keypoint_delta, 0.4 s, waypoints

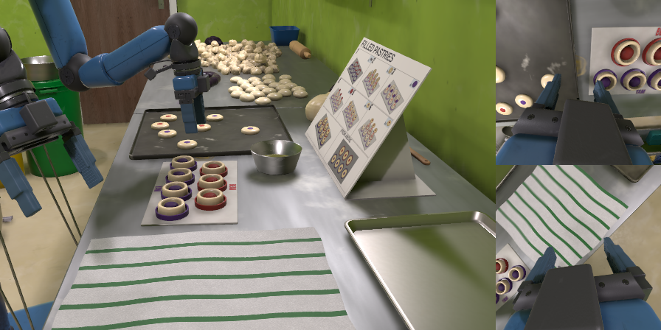R -253 285 635, 48 82 -30, -52 0 -85, 94. L -132 366 1201, 10 99 -2, -18 0 -98, 65. Base. Camera 456, -1 37 93, 100 1 0

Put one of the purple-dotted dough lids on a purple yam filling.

L474511563498501501498500501 B500500500
